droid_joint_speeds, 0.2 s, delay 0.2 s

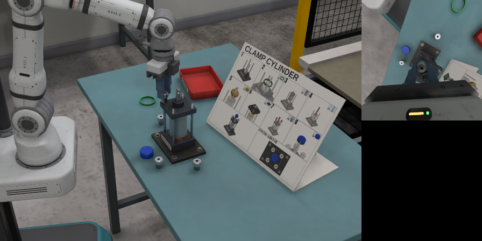R joints 10 2 106 0 71 -151, 472 -75 194, 0 0 -100, 63 77 0, 25. Torso joints 390. Camera 336 -1386 1027, 12 81 -58, 99 -14 0

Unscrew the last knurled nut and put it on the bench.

[0.00, 0.00, 0.00, 0.00, 0.00, -0.04, 0.86, 0.000]
